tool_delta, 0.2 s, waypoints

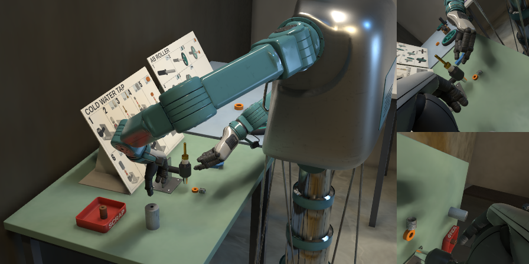R -3 785 1379, -82 55 14, -18 -1 -98, 19, tips 16 23 124, 15 71 126, 7 43 74. L -123 764 1221, 0 100 0, -38 0 -93, 51, tips 15 -14 124, 21 -80 125, 4 -80 125. Base. Camera 886, 0 44 90, 100 1 0

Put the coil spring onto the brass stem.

R532506506507512504501t500499500i500500500m500500500 L500500500500500500501t500500500i500500500m500500500 B500500500
